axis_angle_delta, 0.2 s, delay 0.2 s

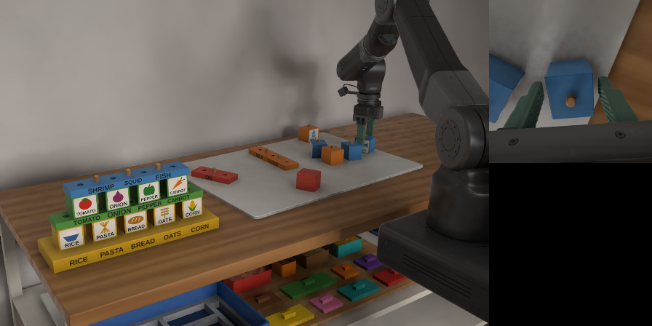R 649 -324 40, 0 0 -100, 40 -92 0, 60. Base. Camera -518 902 541, 79 -52 -33, -55 -83 1

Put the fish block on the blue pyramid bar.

position: 0.0 0.0 0.0; gripper: 2.0
base: 0.0 0.0 0.0
